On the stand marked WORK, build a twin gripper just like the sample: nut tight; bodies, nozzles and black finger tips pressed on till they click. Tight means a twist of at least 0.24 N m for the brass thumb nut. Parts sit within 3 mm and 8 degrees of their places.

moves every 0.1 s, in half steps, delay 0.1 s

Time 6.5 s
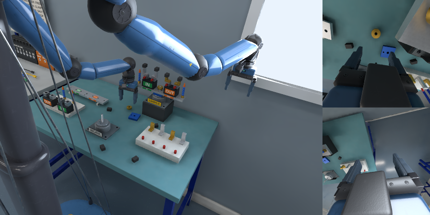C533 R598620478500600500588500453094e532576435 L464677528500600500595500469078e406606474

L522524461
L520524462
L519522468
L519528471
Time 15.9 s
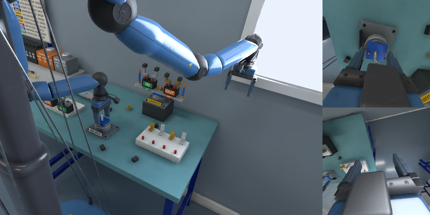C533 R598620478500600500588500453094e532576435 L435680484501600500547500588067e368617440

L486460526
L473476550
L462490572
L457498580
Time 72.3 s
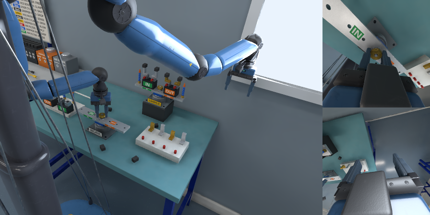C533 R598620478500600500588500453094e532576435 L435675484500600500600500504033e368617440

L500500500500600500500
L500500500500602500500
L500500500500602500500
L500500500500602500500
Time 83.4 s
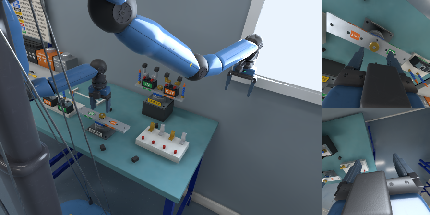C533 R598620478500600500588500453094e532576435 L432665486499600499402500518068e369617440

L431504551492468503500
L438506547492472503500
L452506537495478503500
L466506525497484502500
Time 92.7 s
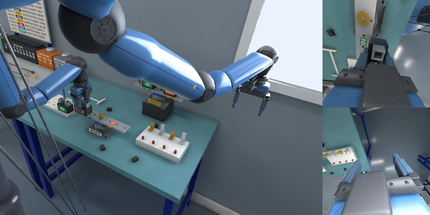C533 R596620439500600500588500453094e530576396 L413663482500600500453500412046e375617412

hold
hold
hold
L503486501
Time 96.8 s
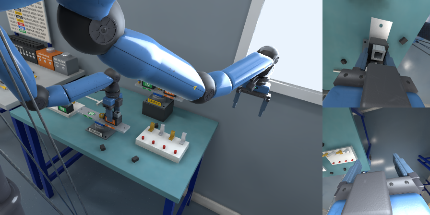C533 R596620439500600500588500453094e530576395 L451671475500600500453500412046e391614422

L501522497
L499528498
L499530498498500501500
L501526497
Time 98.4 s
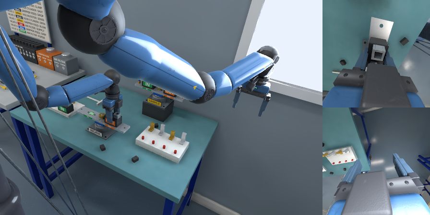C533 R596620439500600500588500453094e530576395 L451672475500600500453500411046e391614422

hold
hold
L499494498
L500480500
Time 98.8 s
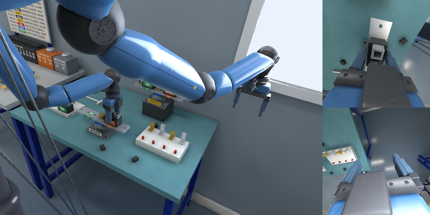C533 R596620438500600500588500453094e530576395 L451671475500600500453500412057e391614422

L500462500
L500448500
L499440498500500500511
L497440499
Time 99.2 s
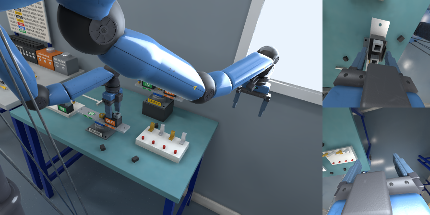C533 R596620439500600500588500453094e530576395 L451662475500600500453500411057e392614423

L487452506
L469468518
L445484530
L425498539
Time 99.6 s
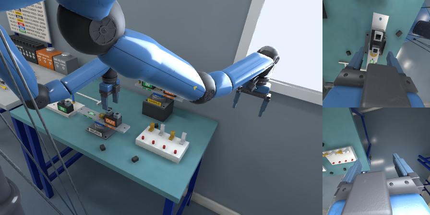C533 R596620438500600500588500453094e530576395 L446652478500600500453500411068e391613424

L426506538
L445506530
L456506525
L454508524
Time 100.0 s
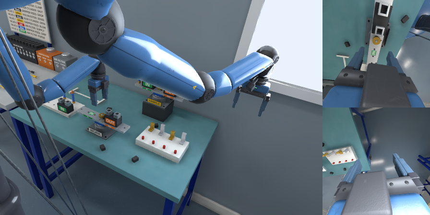C533 R596620439500600500588500453094e530576395 L432653485500600500453500411068e386614424

L439512531
L418514543
L402516552
L395516556
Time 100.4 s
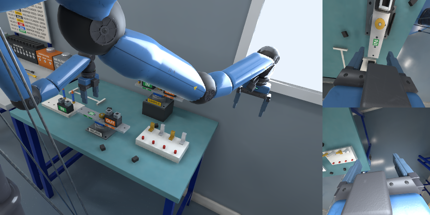C533 R596620438500600500588500453094e530576395 L417656493500600499453499412068e382615424

L404516550
L420514542
L440508533
L458506524
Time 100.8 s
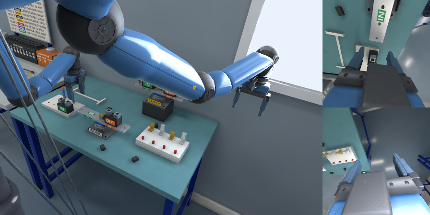C533 R596620439500600500588500453094e530576395 L397660504500600499453499411068e378615427

L458508524
L442514532
L429526538
L429542538
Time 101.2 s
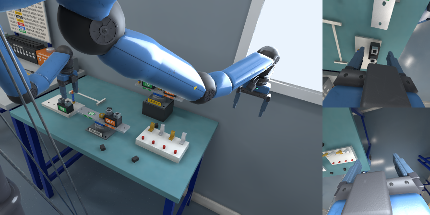C533 R596620438500600500588500453094e530576395 L385662510500600500453499412068e375614431

L445544530
L470536516
L491524504
L500512500
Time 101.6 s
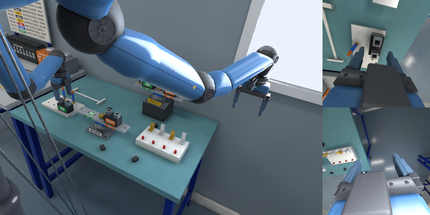C533 R596620439500600500588500453094e530576395 L375671515500600499453499412068e373612435

hold
hold
hold
hold
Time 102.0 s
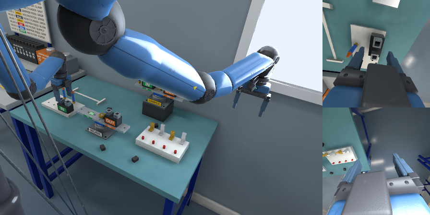C533 R596620438500600500588500453094e530576395 L376672515500600500453500411068e373612435

hold
L500512500
L500528500502500499500
L498546501
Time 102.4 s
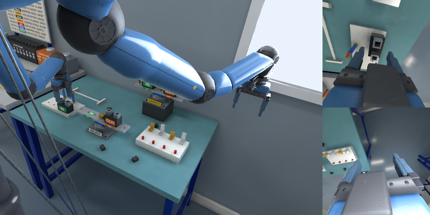C533 R596620439500600500588500453094e530576395 L376674515500600500453500411068e373612435

L498556501
L499548503
L500534500
L499518498
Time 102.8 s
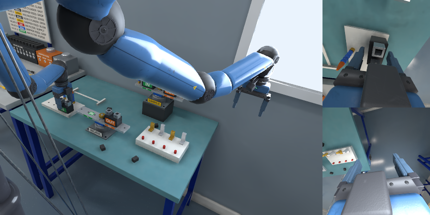C533 R596620439500600500588500453094e530576395 L375685516500600500453500411068e373612437

hold
hold
L502498499499500498460
L500498500499500498460
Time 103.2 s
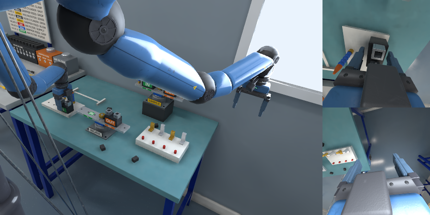C533 R596620439500600500588500453094e530576395 L375687515500600500453500411068e372612437

L498500501500500500460
L500500500
L502500499500500500460
L500498500500500500490
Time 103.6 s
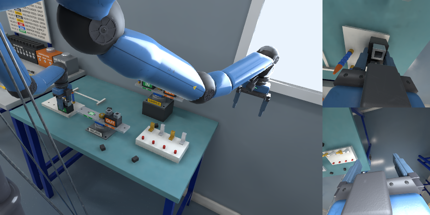C533 R596620439500600500588500453094e530576395 L375687515501600500453500411046e372612437

L500498500500500500490
L500498500500500500490
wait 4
L500486500
L502468499
L503450498
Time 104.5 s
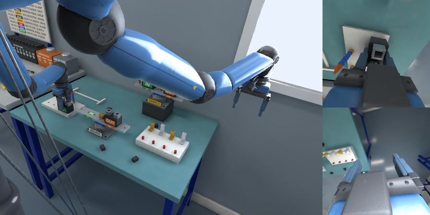C533 R596620439500600500588500453094e530576395 L375686515501600500453500411046e372612437

L508438494
L529436483
L549444472
L549460472
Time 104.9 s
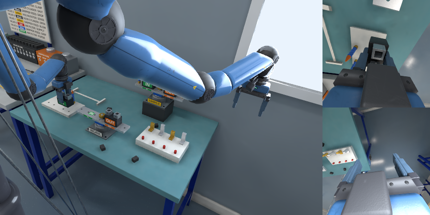C533 R596620439500600500588500453094e530576395 L378674514501600500454500411046e373613434

L540472478
L541476479
L548476475
L566472463
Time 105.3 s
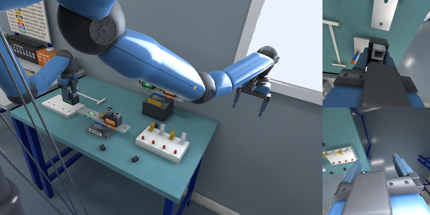C533 R596620439500600500588500453094e530576395 L389667508500600500453500411046e375614430

L581468455
L573474458
L558482468
L546488476
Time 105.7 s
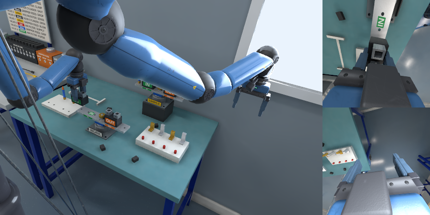C533 R596620439500600500588500453094e530576395 L404661500500600500453500412046e378615425

L539496479
L544510475
L549524472
L534528479
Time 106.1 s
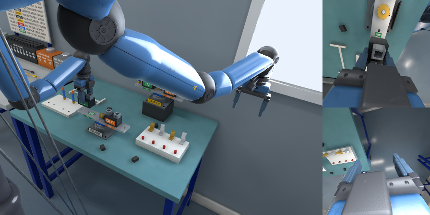C533 R596620439500600500588500453094e530576395 L414661495500600500454500411046e380615423

L515526490
L503516498
L498506501
L498500501
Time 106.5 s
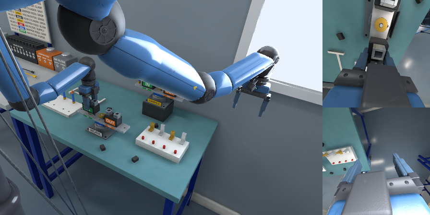C533 R596620439500600500588500453094e530576395 L419667492500600500453500411046e381615422

hold
hold
hold
hold
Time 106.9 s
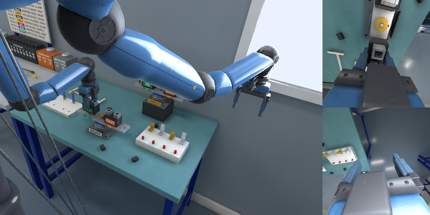C533 R596620439500600500588500453094e530576395 L419667492501600500453500411046e381615422

L500502500
L497506499
L497512499
L500516500
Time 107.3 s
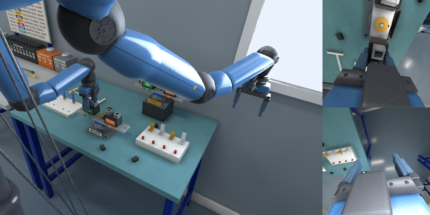C533 R596620439500600500588500453094e530576395 L419669492500600500453500411046e381615422

L500520500
L499522498
L499522498
L499528498
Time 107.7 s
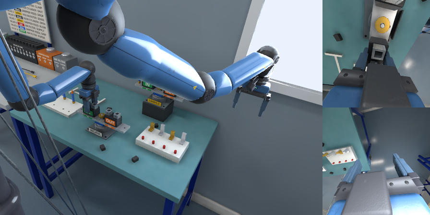C533 R596620438500600500588500453094e530576395 L419672492501600500453501411046e381615422

L499530498
L499526498
L499516498
L499502498
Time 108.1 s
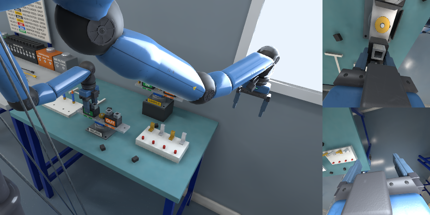C533 R596620438500600500588500453094e530576395 L419672492501600500453500412046e381615423

L501496497
L502492499
hold
L500490500
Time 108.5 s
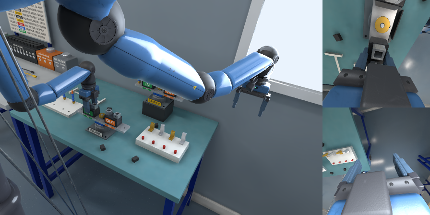C533 R596620439500600500588500453094e530576395 L419672492501600500453500411046e380616422

hold
hold
L502492499500502500511
hold
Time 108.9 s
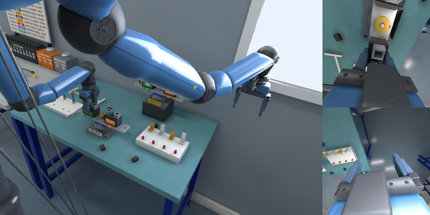C533 R596620439500600500588500453094e530576395 L419672492501600500453500412046e380616422

hold
hold
L499500498
L499490498
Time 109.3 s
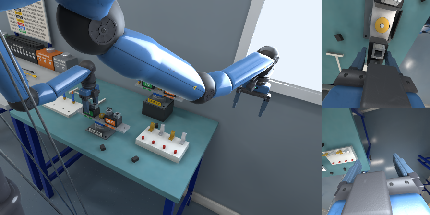C533 R596620438500600500588500453094e530576395 L419671492501600500453501412057e381615422

L497474499
L497456499
L500442500500500500479
L500438500
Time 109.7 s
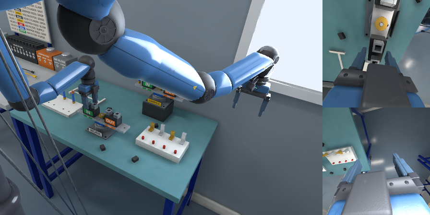C533 R596620439500600500588500453094e530576395 L419663492501600500453501412057e381615422

L497442502
L482458517
L469474536
L461490546
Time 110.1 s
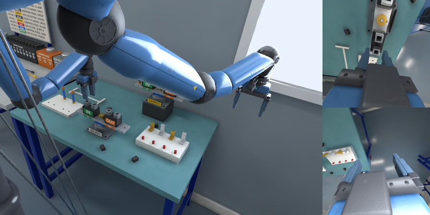C533 R596620438500600500588500453094e530576395 L416653495501600500453501412036e382615425

L458500545
L464504539
L469504533
L460506544
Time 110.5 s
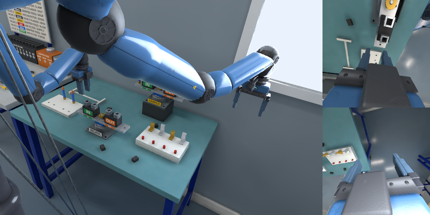C533 R596620439500600500588500453094e530576395 L408653504501600500453500412036e381613431

L445510561
L437512571
L436512570
L449508556
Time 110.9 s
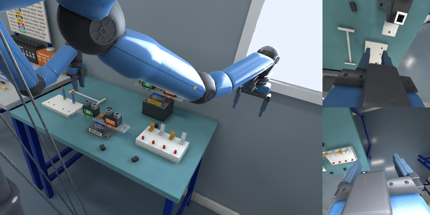C533 R596620438500600500588500453094e530576395 L396655518501600500453500412036e379610440

L465506541
L467506534
L465510538
L461528543
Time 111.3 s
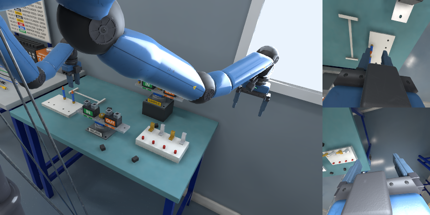C533 R596620439500600500588500453094e530576395 L387657528501600500453500412036e377607448

L458544545
L472542531
L489532512
L497518502
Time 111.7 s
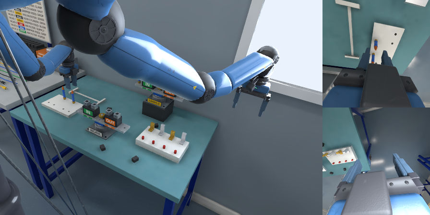C533 R596620439500600500588500453094e530576395 L380665535501600499453500412036e375602455

hold
hold
hold
hold
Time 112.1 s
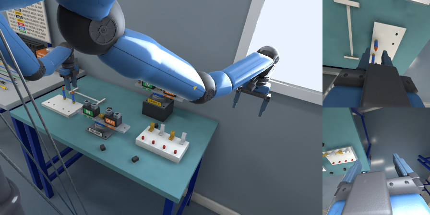C533 R596620438500600500588500453094e530576395 L380667535501600500453500412036e375602456

hold
hold
L500514500
L501530502500498500500
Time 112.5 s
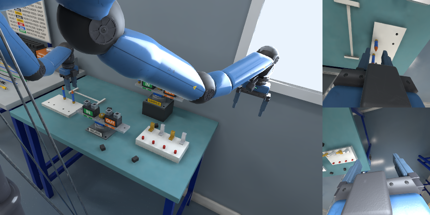C533 R596620439500600500588500453094e530576395 L380667536501600500453500412036e375602456

L501546502
L500556500
L500550500
L498534501
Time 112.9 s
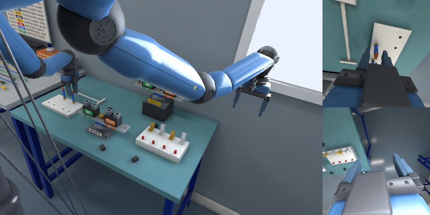C533 R596620439500600500588500453094e530576395 L380678536501600500453500412036e375600458

L500516500
hold
hold
L499500498500500500464
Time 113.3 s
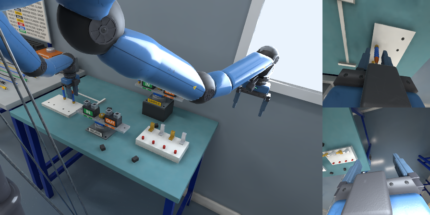C533 R596620439500600500588500453094e530576395 L380681536501600500453500412036e375599459

hold
hold
hold
hold
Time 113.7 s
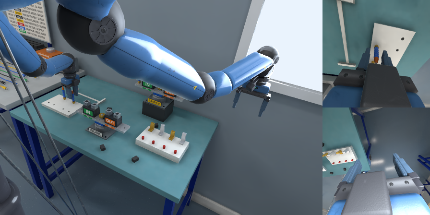C533 R596620439500600500588500453094e530576395 L380681536501600500453500412029e375599459

hold
hold
hold
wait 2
L500484500
